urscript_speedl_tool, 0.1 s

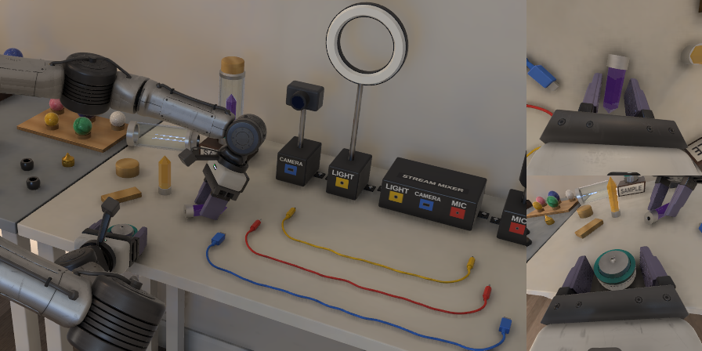R -221 806 1218, 24 14 96, 97 -1 -24, 74. L -65 808 1342, -41 90 -13, -30 0 96, 37. Base. Camera 828, 3 48 88, 100 -6 0

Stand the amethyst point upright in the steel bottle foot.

speedl(in_tool([0.000, 0.000, 0.000, 0.00, 0.00, 0.00]), a=5) # right
rq_move(109) # right
speedl(in_tool([0.000, 0.000, 0.000, 0.00, 0.00, 0.00]), a=5) # left
rq_move(254) # left
set_base([0.000, 0.000, 0.00])
